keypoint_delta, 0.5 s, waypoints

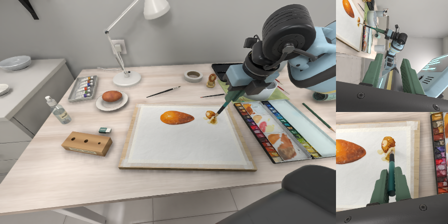R 203 272 337, -5 95 30, 98 0 18, 11. L -301 125 29, 81 6 59, 17 -98 -14, 32. Base. Head -21 45. Camera 437, 0 71 71, 100 0 0

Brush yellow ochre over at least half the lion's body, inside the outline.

R491500493511500503489500499 L500500500 B500500500
